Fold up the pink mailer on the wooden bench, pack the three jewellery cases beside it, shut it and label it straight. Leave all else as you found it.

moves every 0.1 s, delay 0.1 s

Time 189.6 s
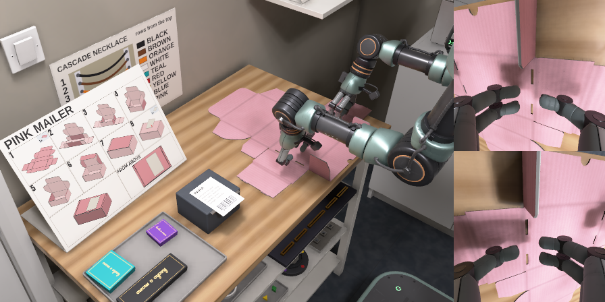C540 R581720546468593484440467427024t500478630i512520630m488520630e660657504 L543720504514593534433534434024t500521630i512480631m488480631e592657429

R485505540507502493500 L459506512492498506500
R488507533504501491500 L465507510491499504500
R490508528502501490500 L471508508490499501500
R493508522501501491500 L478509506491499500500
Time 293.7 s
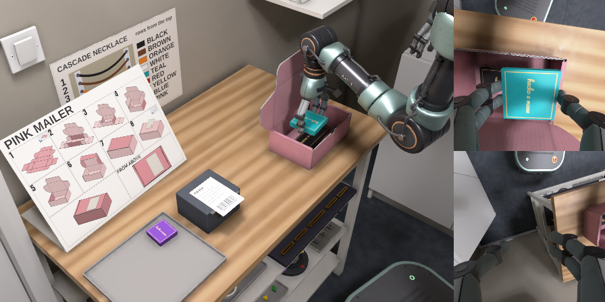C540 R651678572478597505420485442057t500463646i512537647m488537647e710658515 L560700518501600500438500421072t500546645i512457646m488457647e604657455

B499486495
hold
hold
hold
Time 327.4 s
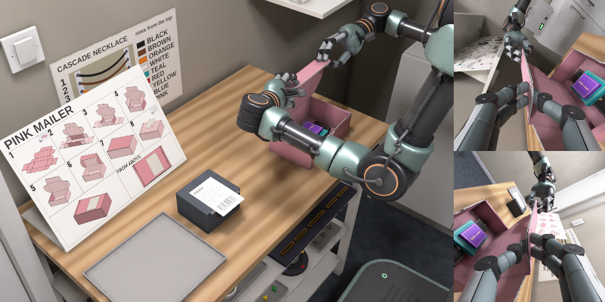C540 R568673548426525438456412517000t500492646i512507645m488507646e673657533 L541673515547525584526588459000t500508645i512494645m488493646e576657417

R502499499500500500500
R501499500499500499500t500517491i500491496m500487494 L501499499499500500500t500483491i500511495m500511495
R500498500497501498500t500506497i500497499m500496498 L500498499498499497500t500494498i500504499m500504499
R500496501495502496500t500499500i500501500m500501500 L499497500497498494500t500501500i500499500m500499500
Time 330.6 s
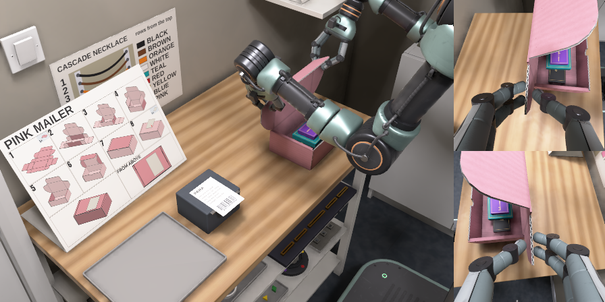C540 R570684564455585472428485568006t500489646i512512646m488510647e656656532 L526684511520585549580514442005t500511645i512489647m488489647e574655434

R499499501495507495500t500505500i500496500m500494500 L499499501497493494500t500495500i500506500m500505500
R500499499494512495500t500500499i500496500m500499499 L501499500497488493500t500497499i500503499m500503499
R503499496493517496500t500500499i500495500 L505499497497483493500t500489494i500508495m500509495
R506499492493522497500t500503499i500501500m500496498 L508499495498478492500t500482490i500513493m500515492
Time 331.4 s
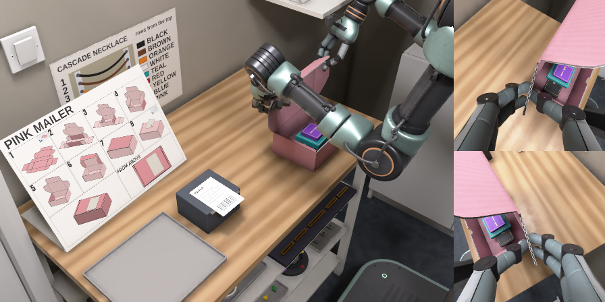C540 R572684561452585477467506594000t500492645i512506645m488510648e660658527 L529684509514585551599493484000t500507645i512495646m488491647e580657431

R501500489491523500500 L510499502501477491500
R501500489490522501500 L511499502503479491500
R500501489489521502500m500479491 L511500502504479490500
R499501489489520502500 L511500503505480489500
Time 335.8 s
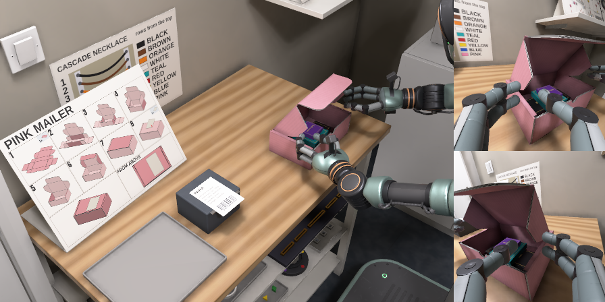C540 R590702540402513513514505599040t500472645i512529646m488529646e699651490 L553700493472515595596500529026t500522646i512479646m488478646e622650394

R516488515514486492500m500499500 L478477480483524520500
R514487518515485491500m500499500 L477484495483525520500
R513485518515485491500 L475493509484526519500
R510483514514484491500 L468500520484527519500
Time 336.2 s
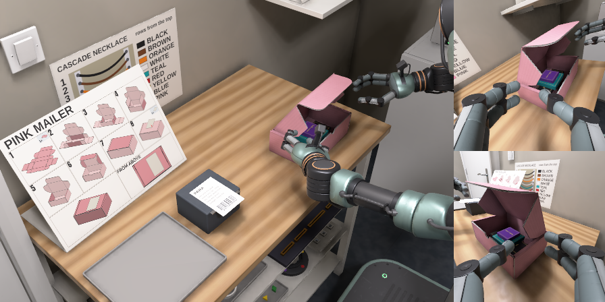C540 R597697545403523497494484599044t500469645i512530647m488530646e711648503 L544692484499535594594531490027t500523646i512479647m488479646e599646377

R505481510513484490500 L461504527484527518500
R498477506507486487500 L460505530485526517500
R491473504501489484500 L466505528486525516500
R486469503498490482500 L472507526494526518500
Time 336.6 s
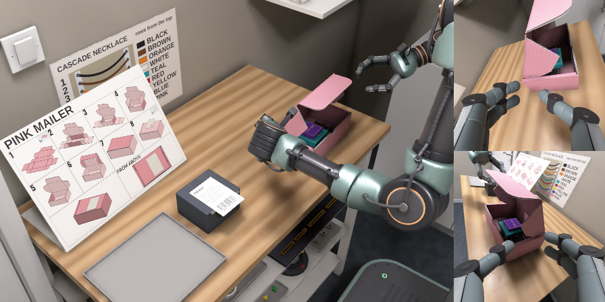C540 R600689549410540481468471590044t500469645i512530647m488530646e717644520 L529694494521558579571547447027t500523646i512479647m488479646e577654397

R484468503497491482500 L478511523505528518500
R481470503498491482500 L483516521511529518500
R479473502498490481500 L484519521513530520500
R478483498497489484500 L487521521512528520500
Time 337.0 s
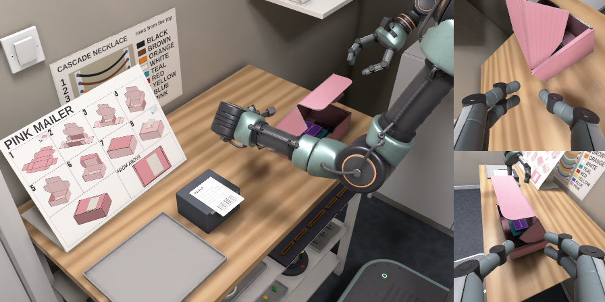C540 R592675551431564466447487584044t500469645i512530647m488530646e698652534 L518700506537563568522565428027t500523646i512479647m488479646e561651425

R476492492495488488500 L491521521511527519500
R477498486495488492500 L496519520511525518500
R481500482496490496500 L501516519510522516500
R483501479496492498500 L506514519508520515500
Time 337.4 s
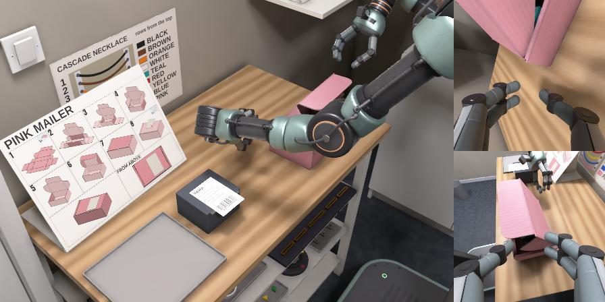C540 R583673548447571453434501575044t500469645i512530647m488530646e676657532 L514708514545562564481577439027t500523646i512479647m488479646e552645438

R483504477496493498500 L519512525504513510500
R481506474496492498500 L534512534501505503500
R484506477497494498500 L536510531499501499500
R490504485499496499500 L525505520498500499500
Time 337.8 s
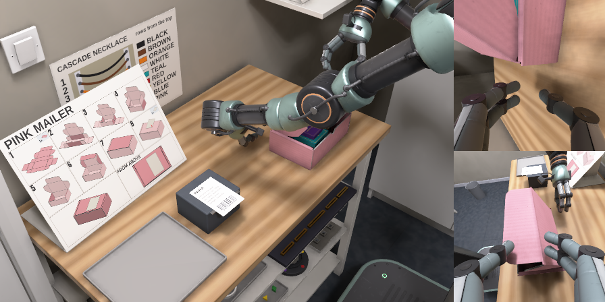C540 R574675537456569443426508566044t500469645i512530647m488530646e659658523 L523715526549564559459577451027t500523646i512479647m488479646e550638452

R495502491 L514501510
L506499502
R501499499
hold
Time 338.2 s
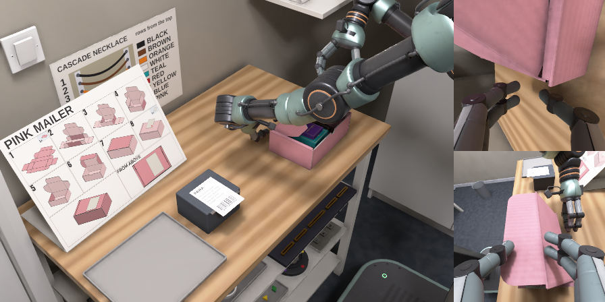C540 R571676533459569441423509564044t500469645i512530647m488530646e654658519 L529717532550564558460576450027t500523646i512479647m488479646e554639455

R501499500499500499500
R499502502498499498500 L505500499499499499500
R497505503496499496500 L510502499498498498500
R498506502497499496500 L512502498498499498500
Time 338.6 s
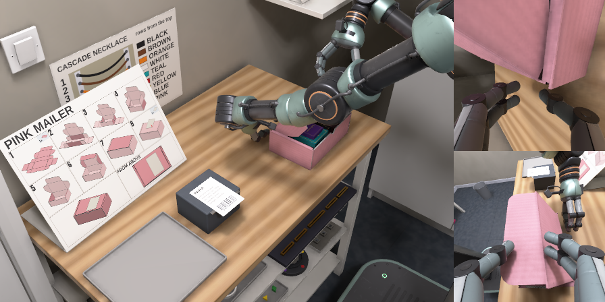C540 R571677534460569439423511563044t500469645i512530647m488530646e654657520 L530717532550564558461576449027t500523646i512479647m488479646e555640454

R501507501 L510500498
R505509496503500504500 L506499497
R510512492507500509500 L504499497
R511511491509500511500
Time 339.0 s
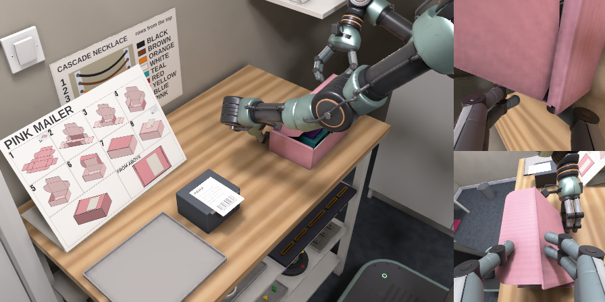C540 R571680534462569438423513562044t500469645i512530647m488530646e654657521 L533718531551565557462576447027t500523646i512479647m488479646e558643453

R508509493509500511500
R506508495509500511500
R506508496509500511500t500501500
R505508496509501511500
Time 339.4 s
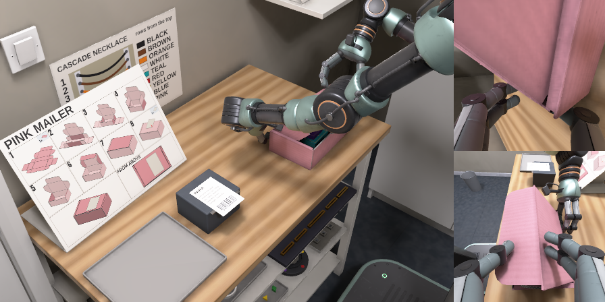C540 R574685531450569448422491562044t500469645i512530647m488530646e663659512 L534718531551565557462576447027t500523646i512479647m488479646e559643452

R504508496509501511500
R504508497509500511500
R503508498509500511500
R502510498509500512500
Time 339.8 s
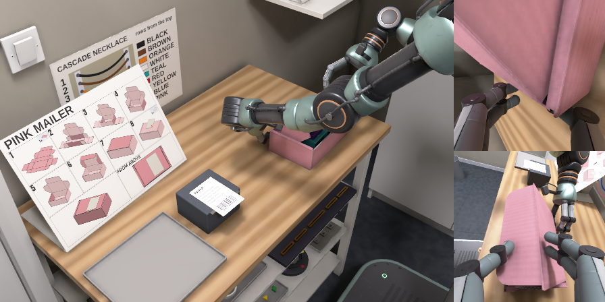C540 R576688530439566457426471560043t500470645i512530647m488530646e672659504 L534718531551565557462576447027t500523646i512479647m488479646e558643453

R500512499510500513500
R499512502508500510500
R497510503505500506500
R496508504
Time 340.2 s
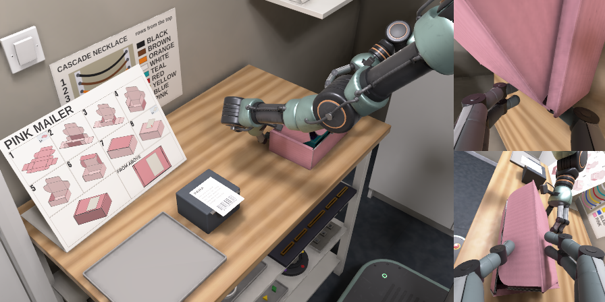C540 R575693531428560466433450554043t500470645i512530647m488530647e678658499 L534718531551565557462576447027t500523646i512479647m488479646e558643453

R496506503500500500500t500499500
R497503502m500499500
hold
hold
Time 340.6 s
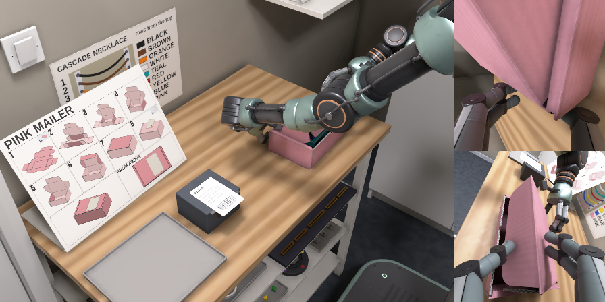C540 R574695532427560466433449554044t500469645i512530647m488530647e678658500 L534718531551565557462576447027t500523646i512479647m488479646e558643453

R500503500501500501500t500500501
R500507500502499502500
R502510498504499505500t500501501
R504510497506500508500t500501500m500498500
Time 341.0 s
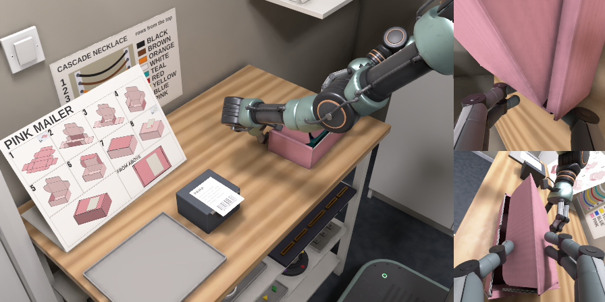C540 R574697532427559466433447553045t500468646i512530647m488530647e678658501 L534718531551565557462576447027t500523646i512479647m488479646e558643453

R505510496507501509500t500502500
R504509496507500508500 Li500501500
R503508497505500507500
R503507497503500505500
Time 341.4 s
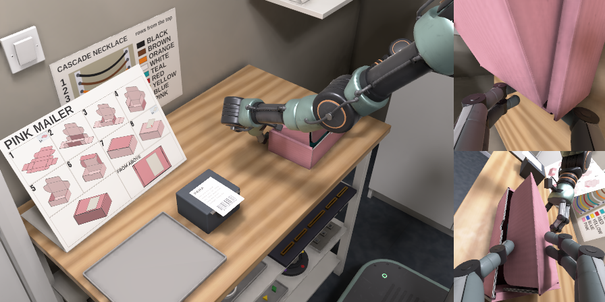C540 R575701531420553472440435547045t500469646i512530647m488531647e683657497 L534718531551565557462576447027t500523646i512479647m488479646e558643453

R503503497497500497500t500502499m500497500
R501499497490500487500
R500496498487500483500m500494499
R500497498486500482500m500493499 L499499498
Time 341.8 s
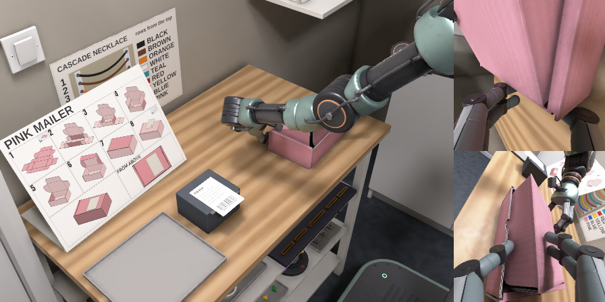C540 R576702530423555469437440550046t500468646i512530647m488533647e682657497 L534718531551565557462576447026t500523646i512479647m488479646e558643453

R502501497484500480500t500501500m500493499 L492496494500499500500
R503504497484500480500t500499500m500493499 L483491488
R502506497485499481500 L475484476
R502506498486499482500m500492499 L471478466i500499500
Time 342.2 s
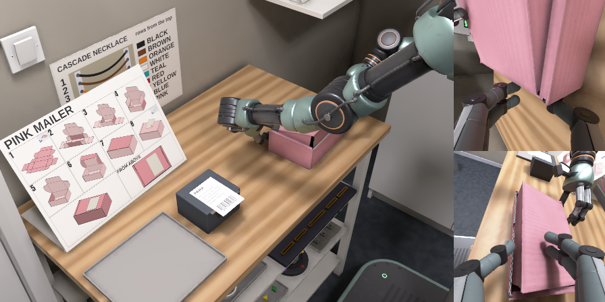C540 R577702529439566456425471560043t500471645i512530647m488532647e674659504 L530716529550565557463576447026t500523646i512480647m488479646e557643451

R501506499489500485500 L474476461
R500505500491500488500 L477475460501499500500
R501504499493500492500m500497499 L489480466503498504500
R501502499496500495500 L502485474505497508500
